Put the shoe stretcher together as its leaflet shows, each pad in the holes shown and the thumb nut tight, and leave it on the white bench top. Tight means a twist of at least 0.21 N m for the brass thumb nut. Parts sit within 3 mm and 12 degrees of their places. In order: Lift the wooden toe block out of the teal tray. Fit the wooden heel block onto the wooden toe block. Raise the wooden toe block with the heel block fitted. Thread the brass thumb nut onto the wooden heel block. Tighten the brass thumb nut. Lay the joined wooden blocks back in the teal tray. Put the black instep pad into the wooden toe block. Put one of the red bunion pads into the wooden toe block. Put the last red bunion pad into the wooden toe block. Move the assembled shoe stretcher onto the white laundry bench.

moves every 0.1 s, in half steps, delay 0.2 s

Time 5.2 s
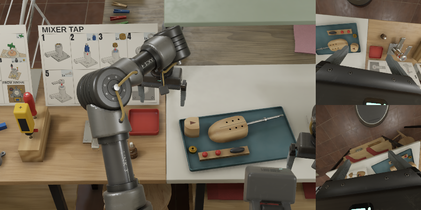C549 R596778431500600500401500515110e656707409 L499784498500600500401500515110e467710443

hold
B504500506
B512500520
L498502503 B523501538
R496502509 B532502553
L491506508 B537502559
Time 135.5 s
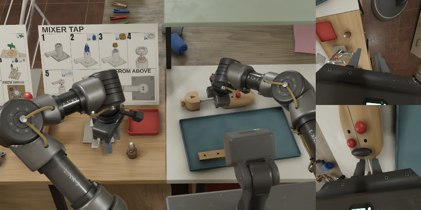C549 R547848556495591541514541410023e591762486 L463794466501600500462500408042e421711421

R500494497
R500482493
R503464480
R503450465
R503448442
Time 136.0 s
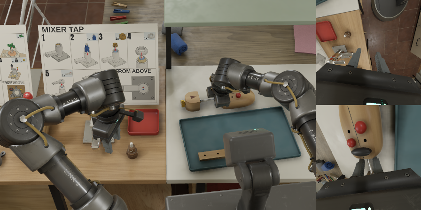C549 R547847555495591541514541410023e591761486 L463794466501600500462500408042e421712421

R503462422500502500537
R500472406e539454494
R500474400e532452491
R500468396e524450488
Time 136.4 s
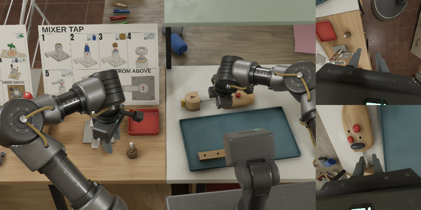C549 R548838545495591542514542410023e599752485 L463794466501600500462500408042e421712421

R500462393e521450486
R499462404e512458487
R500470426e504466488
R502484454
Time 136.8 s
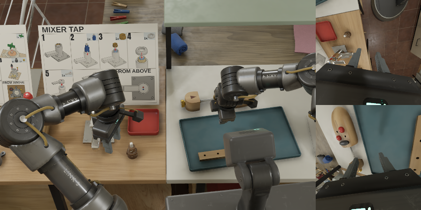C549 R547832525495591542514542410060e604742483 L463794466501600499462500408042e421712421

R500494480
hold
hold
hold
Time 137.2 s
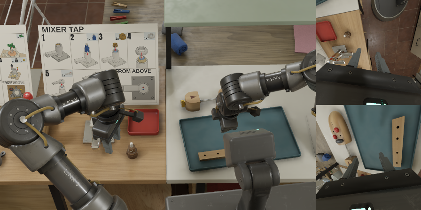C549 R547828514495591542514542410060e605737482 L463794466501600500462500408042e421711421

R501500498
hold
hold
hold
